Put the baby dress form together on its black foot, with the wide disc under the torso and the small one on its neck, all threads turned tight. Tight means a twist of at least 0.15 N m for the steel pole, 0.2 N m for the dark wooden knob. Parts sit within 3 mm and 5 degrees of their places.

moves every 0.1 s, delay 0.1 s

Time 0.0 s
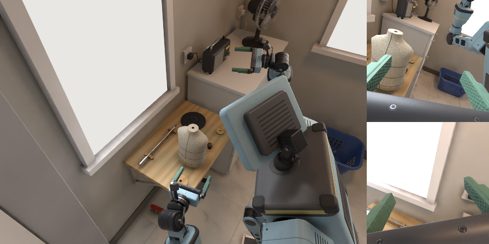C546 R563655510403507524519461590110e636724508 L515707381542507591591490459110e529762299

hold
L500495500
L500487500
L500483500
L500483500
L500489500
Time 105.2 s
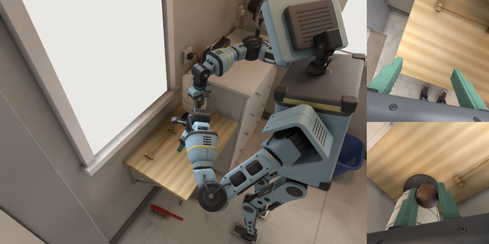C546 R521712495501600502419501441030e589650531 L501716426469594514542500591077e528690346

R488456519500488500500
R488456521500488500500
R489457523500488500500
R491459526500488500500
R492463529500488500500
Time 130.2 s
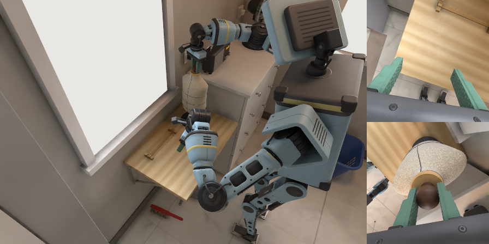C546 R518685531499600502459498591030e595638537 L501716426469594514542500591077e528690346

R499500500499554500500
R499500501499554500500
R499500501500554500500
R499500501500554500500
R500500501499554500500e500494499
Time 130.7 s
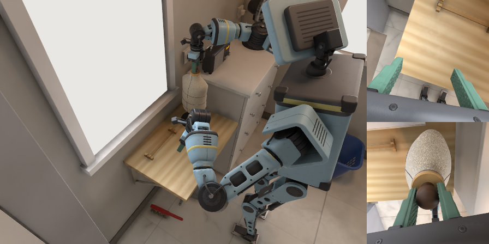C546 R518686531500600502558498582030e595637536 L501716426469594514542500591077e528690346

R500500501499555500500
R499500501500555500500
R499500501500554500500
R500500501500554500500
R500500501500555500500
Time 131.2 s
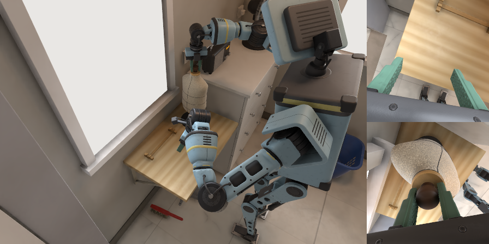C546 R518686531500600501600500492030e595634535 L501716426469594514542500591077e528690346

R500500501500554500500
R500500501500554500500
R500500501500553500500
R500500501500536500500
R500500501500514500500
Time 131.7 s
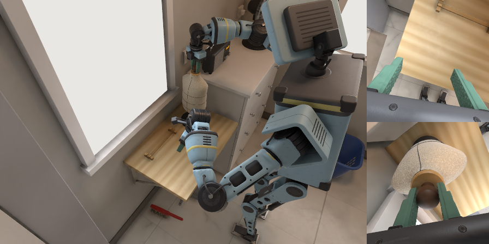C546 R517686531500600501552501415030e595633535 L501716426469594514542500591077e528690346

hold
hold
R500500501500500500511
hold
hold
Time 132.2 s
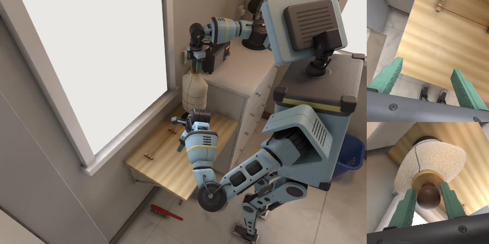C546 R517686532500600501551501414041e595633535 L501716426469594514542500591077e528690346

hold
R500501499500492500500
R500501499500472500500
R500500500500455500500
R500500500500450500500
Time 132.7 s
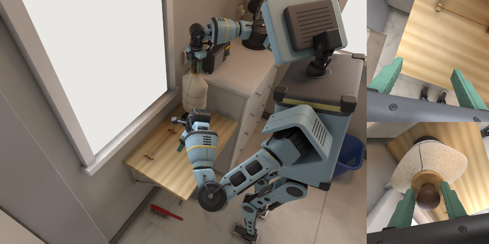C546 R517686532500600501580500440041e595634535 L501716426469594514542500591077e528690346

R500500500500449500500
R500500500500449500500
R500500500500449500500
R500500500500449500500
R500500500500450500500
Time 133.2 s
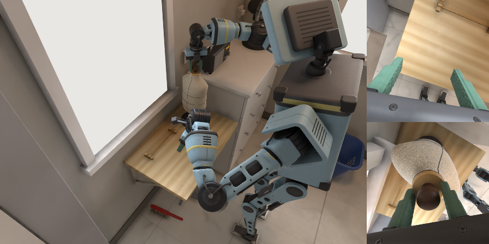C546 R517686531501600501595499533041e594636536 L501716426469594514542500591077e528690346

R500500500500450500500e501499500
R500500500500449500500
R500499500500449500500
R500500500500449500500
R500500500500449500500
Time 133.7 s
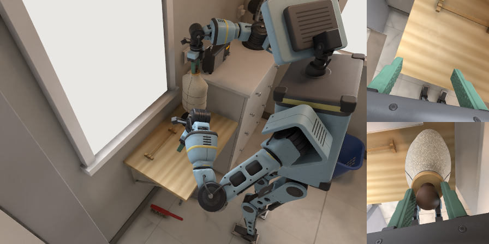C546 R517686531501600502517498599041e594637536 L501716426469594514542500591077e528690346

R500500500500449500500
R500500500499450500500
R500500501499450500500
R500500501500449500500
R500500500500449501500
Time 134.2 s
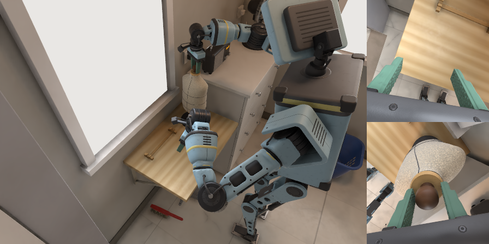C546 R517686532500600501428499569041e594638537 L501716426469594514542500591077e528690346

R500500500500449501500
R500500500500450500500
R500501499500450500500
R500501499500449500500
R500500500500449500500
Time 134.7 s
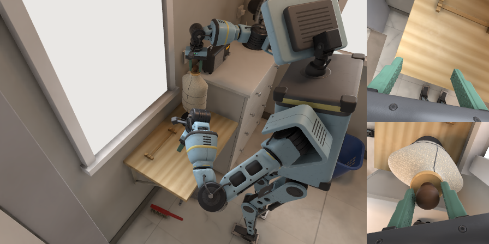C546 R517686532500600501402500480041e595640538 L501716426469594514542500591077e528690346

R500499500500449500500
R500500500500449500500e499498498
R500500500500457500500
R500499500500477500500
R500501500
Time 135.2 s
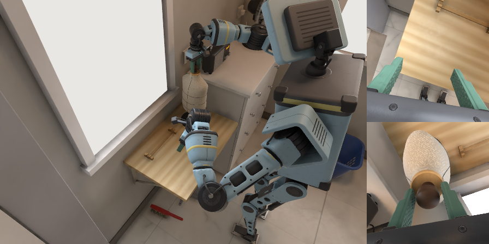C546 R518686532500600501438500422041e595640537 L501716426469594514542500591077e528690346

hold
R500500500500501500475
hold
hold
hold
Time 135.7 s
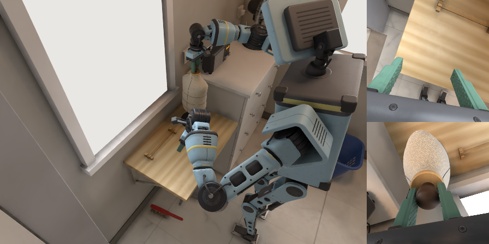C546 R517686531500600501437500422030e594640537 L501716426469594514542500591077e528690346

R500500500500508500500
R500500500500528500500
R500500500500544500500
R500500500500550500500
R500500500500551500500
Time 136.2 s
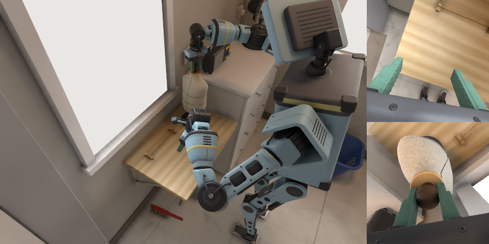C546 R517686531500600501405500469030e595640537 L501716426469594514542500591077e528690346

R500500500500551500500
R500500500500551499500
R500500500500551499500
R500500500500551500500
R500500500500551500500
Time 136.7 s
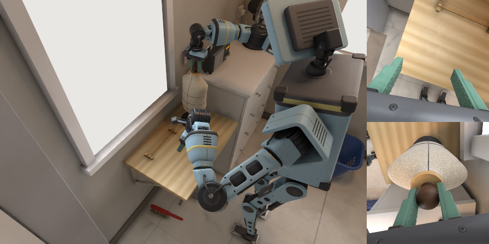C546 R518686532500600501421499561030e595639537 L501716426469594514542500591077e528690346

R500500500500551500500
R500500500500551500500
R499500500500551500500
R499500500500551500500
R500500501500551500500e500494498
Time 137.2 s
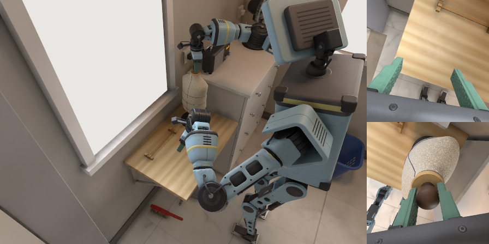C546 R518686531500600502507498600030e595638537 L501716426469594514542500591077e528690346

R500500501500551500500
R499500501500551500500
R499500501500551500500
R500500501500551500500
R500500501500551500500
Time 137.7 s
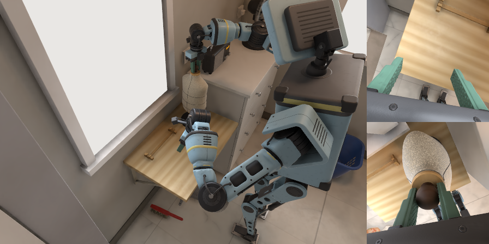C546 R518686531500600501586499550030e595636536 L501716426469594514542500591077e528690346

R500500501500551500500
R500500501500551500500
R500500501500552500500
R500500501500552500500
R500500501500547500500
